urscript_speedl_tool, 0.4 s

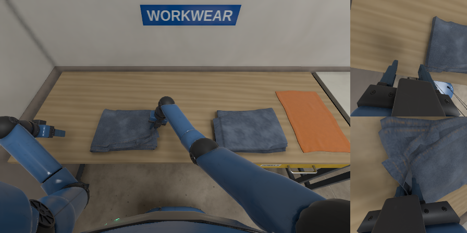R -126 795 487, -38 92 0, -92 -38 0, 18. L -551 650 361, 0 91 41, 100 0 0, 57. Base. Head 0 55. Camera 1620, 0 82 58, 100 0 0

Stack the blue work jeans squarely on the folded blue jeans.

speedl(in_tool([-0.001, 0.019, -0.037, -0.03, 0.02, 0.00]), a=5) # right
rq_move(231) # right
speedl(in_tool([0.000, 0.000, 0.000, 0.00, 0.00, 0.00]), a=5) # left
rq_move(101) # left
set_base([0.000, 0.000, 0.000])
set_head([0.00, 0.00])
